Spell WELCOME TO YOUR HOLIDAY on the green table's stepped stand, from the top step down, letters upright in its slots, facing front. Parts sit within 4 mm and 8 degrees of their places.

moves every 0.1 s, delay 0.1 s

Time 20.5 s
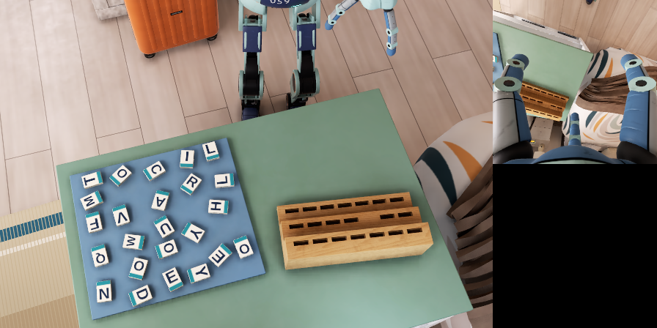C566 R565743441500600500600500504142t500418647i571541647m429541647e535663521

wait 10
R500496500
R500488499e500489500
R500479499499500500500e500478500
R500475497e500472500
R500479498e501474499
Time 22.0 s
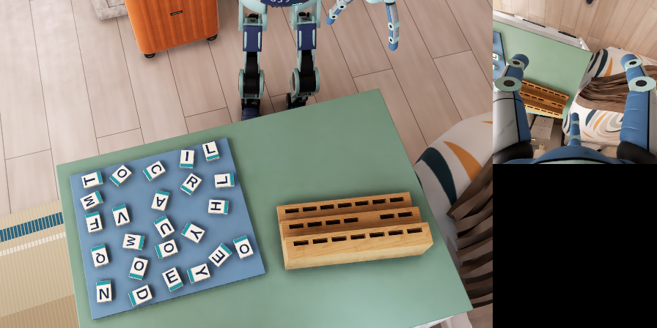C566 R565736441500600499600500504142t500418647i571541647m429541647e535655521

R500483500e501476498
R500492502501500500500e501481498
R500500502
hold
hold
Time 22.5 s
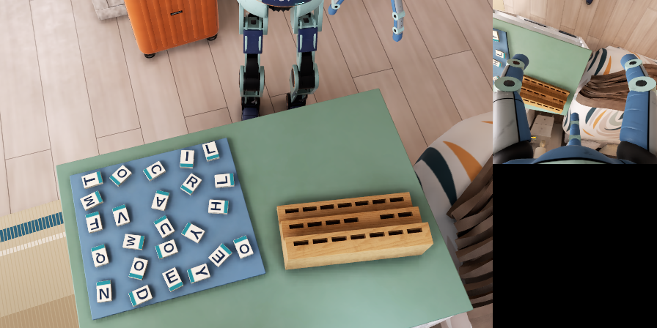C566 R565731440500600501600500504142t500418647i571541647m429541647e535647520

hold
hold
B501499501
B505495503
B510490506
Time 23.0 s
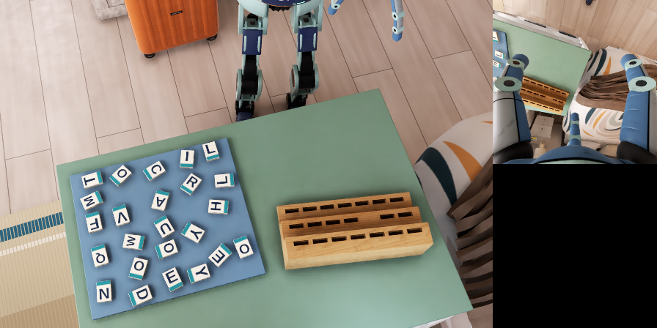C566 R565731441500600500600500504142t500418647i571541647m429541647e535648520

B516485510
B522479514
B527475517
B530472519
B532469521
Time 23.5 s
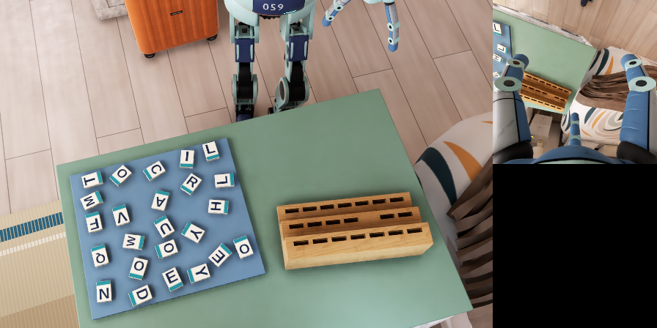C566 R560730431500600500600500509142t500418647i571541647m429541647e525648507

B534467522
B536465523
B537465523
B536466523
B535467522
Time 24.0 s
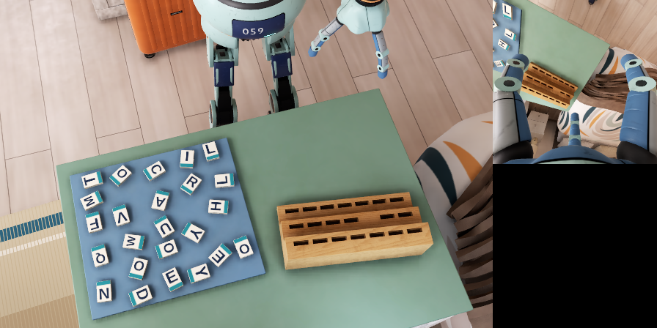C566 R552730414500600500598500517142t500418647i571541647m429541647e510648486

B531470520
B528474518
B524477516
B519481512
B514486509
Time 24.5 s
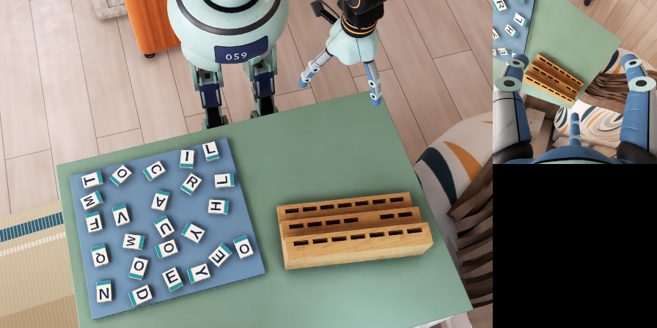C566 R547731399500600500597500524142t500418647i571541647m429541647e501648470

B509492506
hold
R502500502
hold
hold
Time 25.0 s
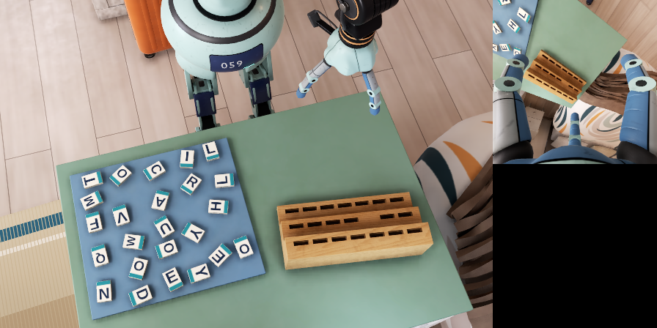C566 R547731397500600500597500526142t500418647i571541647m429541647e500648467

hold
hold
hold
R497501500t500501500i499500500m501500500
R478507499502501503500t500512500i490494500m510494500
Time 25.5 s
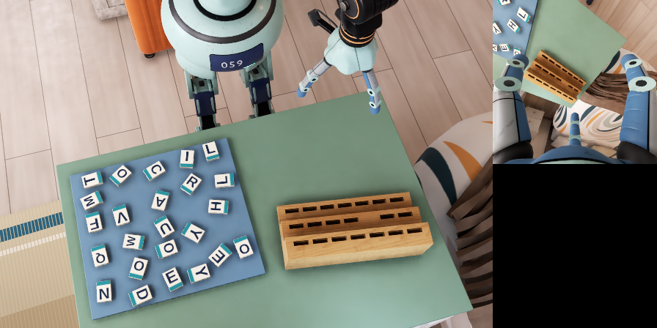C566 R546731396500600500597500526142t500418647i571541647m429541647e499648467

R458515499503503506500
R446520498505505507500t500511500i491495500m509495500
R441523498507506507500t500507499i491495499m509495499
R439526498507507507500t500506500i491495500m509495500
R438528497508508508500t500505500i497498500m503498500
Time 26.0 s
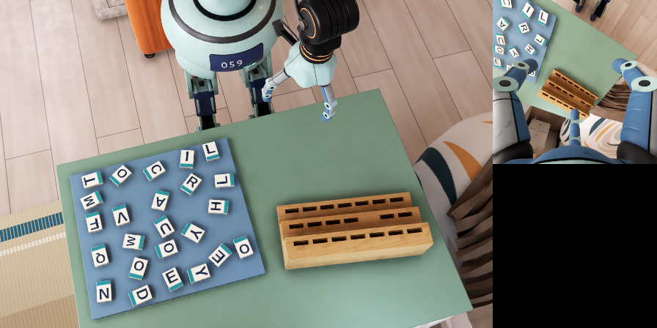C566 R520741396490599510598508518116t500433647i557533647m443533647e496648465

R439528497509508507500t500506500i497498500m503498500
R441528497509508506500t500498500i496497500m504497500
R449525498508506505500t500499500i498499500m502499500
R459521499507504504500t500501500
R478512499t500505500i495498500m505498500
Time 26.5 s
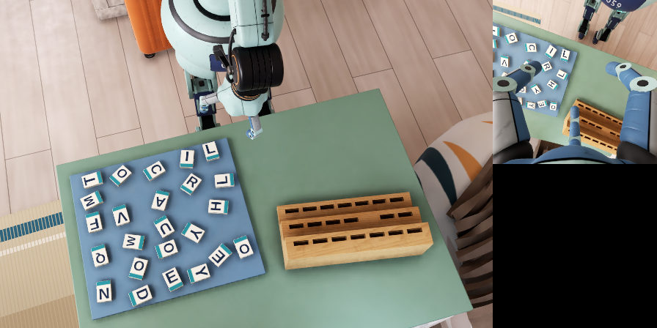C566 R490755394483595527599515507106t500436647i552530647m448530647e492652452

R493504499t500504500i500500499m500500499
Rt500503500i496497500m504498500
R500500501500500501500t500500499i503501500m497501500
Rt500499500m498501500
R500501499499499502500t500505500i495497500m505497500
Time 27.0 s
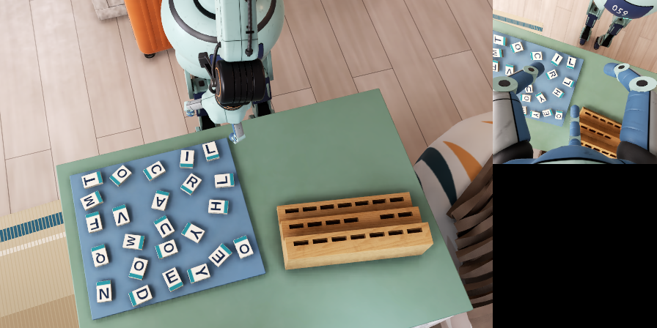C566 R486757394482594529598517506101t500441646i550529647m450529647e492653451

R498503495494494509500t500513500i490495500m510494500
R494505492488489517500m510494500
R490508489483485521500t500499500i499500500m501499500
R486511485480482521500t500501500i496497500m504498500
R481514479478480518500i498499500m502499500
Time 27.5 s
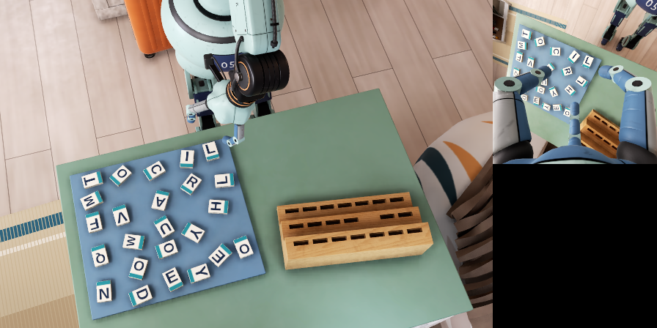C566 R481760389455589505588544517084t500449647i543525647m457524647e495651455

R478516475478480512500t500507499i493496499m507496499
R476518472479481505500t500508499i491495498m509495498
R474519471482483499500t500501500i498499500m502499500
R471521469486486493500t500500501i503501501m497502501
R468524466491488487500
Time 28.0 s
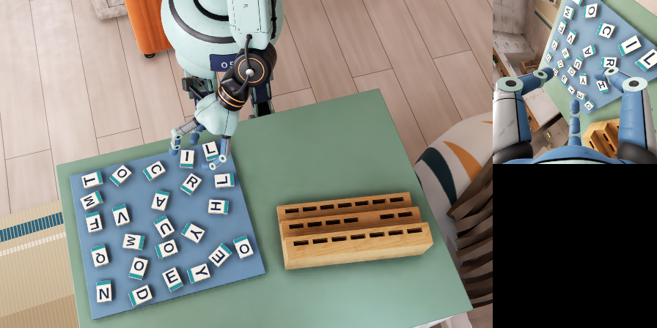C566 R469769373452577457575561525069t500455646i536521646m464521646e492652451

R464527462497488484500
R460529458501487482500i501501500
R457530456503485482500
R458528456504483483500
R463524458506481486500
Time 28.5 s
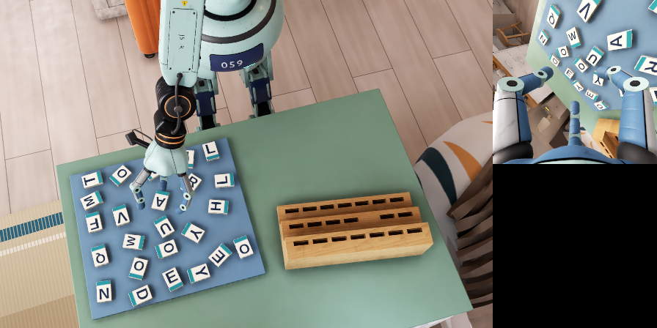C566 R450786351490586450583535544076t500454647i540523647m460523647e472666432

R468521465509482491500
R475518474512485496500
R483513482512488501500
R491507491507493503500
hold
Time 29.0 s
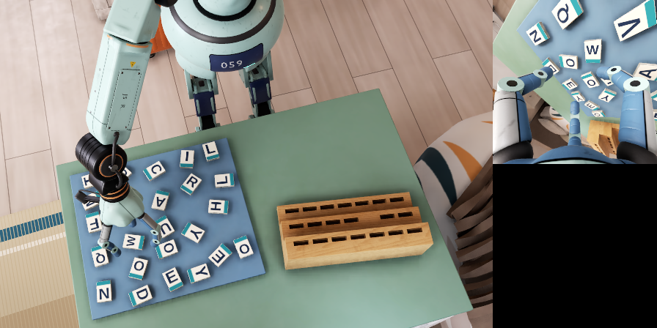C566 R438796336510594469569516570076t500454647i540523647m460523647e460683419

hold
hold
hold
R488513495
R478526492
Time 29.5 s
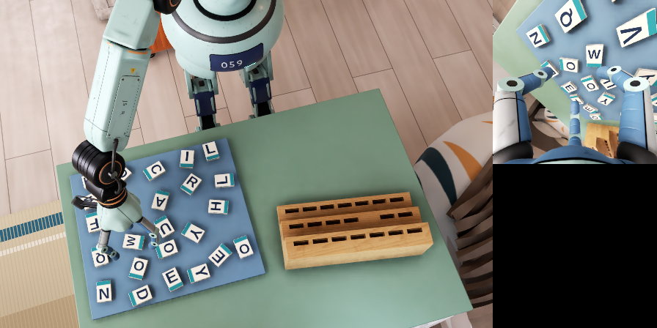C566 R437796336510595469568517571076t500454647i540523647m460523647e459685418

R479529492
R486523494
R493516498
R499510500
R502505500
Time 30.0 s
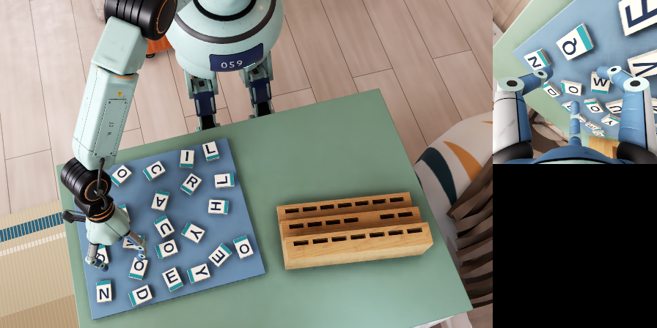C566 R429809333510595469569516571076t500454647i540523647m460523647e454695413

R503502499
R505500499
R506500499
R508499499
R509500499
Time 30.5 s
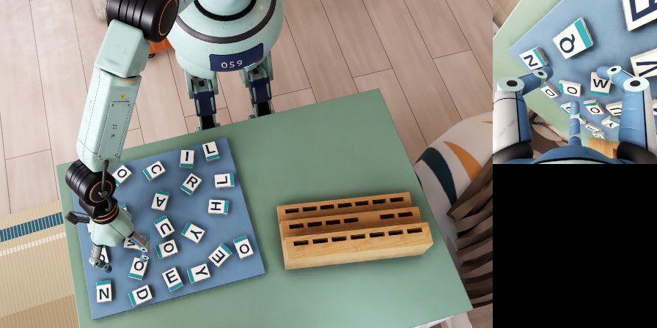C566 R432810333510595469569516571076t500454647i540523647m460523647e455695413

R509500499
R509500499
R506500499
hold
hold
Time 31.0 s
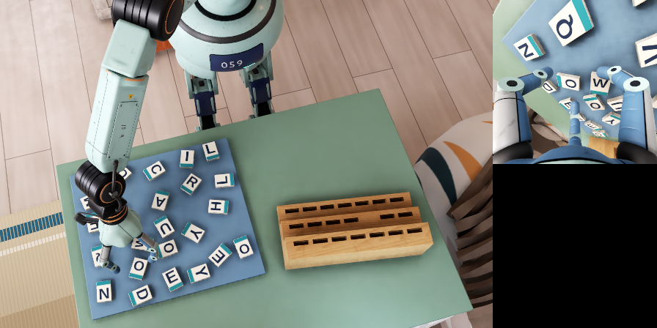C566 R436809332510595469569517571076t500454647i540523647m460523647e457694413

hold
R499492500
R499485502501500499500t500506495i495497495m505497495
R503485510508496494500t500510491i489494488m511494488
R508490517514491488500t500512487i489493487m511494487
R508497518516490487500t500510492i496498497m504497497
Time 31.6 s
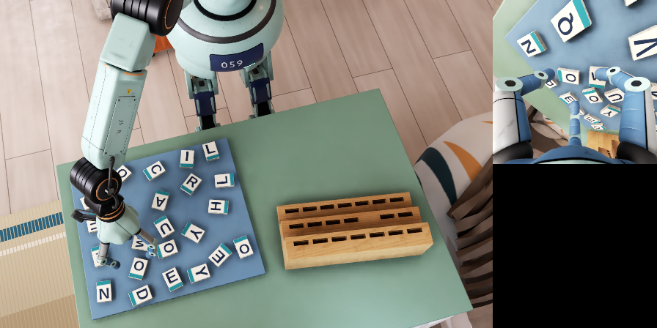C566 R437804335516596477566507575059t500462641i532518640m468519640e456694414

R507502516516491489500t500504500i498499501m502499501
R504503510510494493500t500497503i497499497m503498497
Rt500498499i498499495m502499495
Rt500501495i499499495m501499495
Rt500504495i499499498m501500498
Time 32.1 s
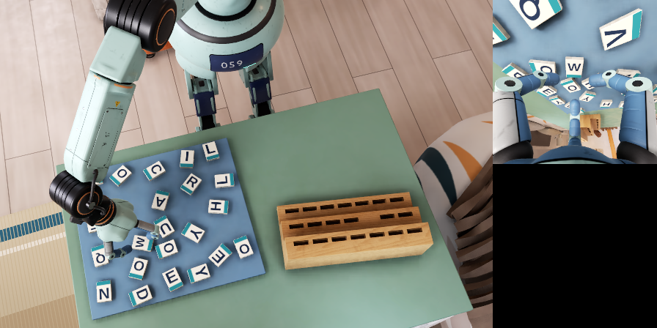C566 R439804341531595496557485581048t500466636i527516633m473515633e453700411

Rt500502498i498499499m502499499
Rt500502499i499499500m501499500
Rt500500501i498499499m502498499
Rt500501499i500500501m500500501
Rt500501500i497499499m503499499
Rt500503499i495497498m505497498
Rt500501500i501500500m499501500
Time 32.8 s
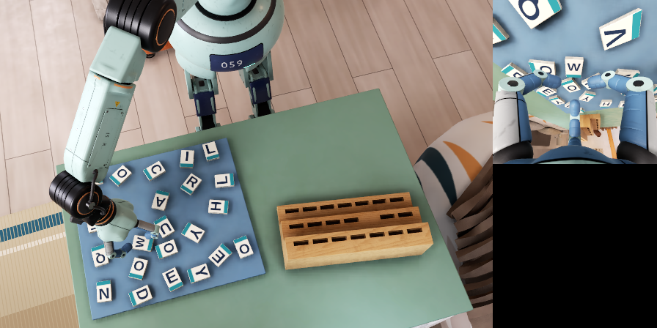C566 R439804341531595496557485581042t500470633i524514632m476514632e453700411

R500502500
R500511499500502500500t500499500
R500520499500503500500m498501501
R500522499500503500500
R500520499500503500500
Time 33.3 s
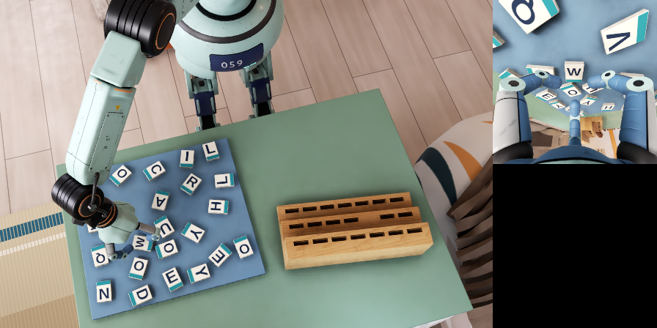C566 R439810341531595496559485579043t500470632i526514632m474515632e452704410

R500514499
R499510500
hold
hold
Rt500506500i495498500m505497500
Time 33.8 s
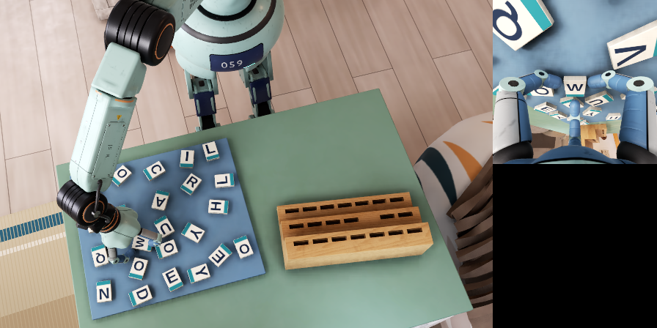C566 R439816341531595495561485578044t500470632i526514632m474515633e452707409

Ri492496500m509495500
R500501500i496498500m504497500
Rt500499500i501500500m505497500
Rt500500499i498498499m501499499
Rt500502498i495496497m504498497
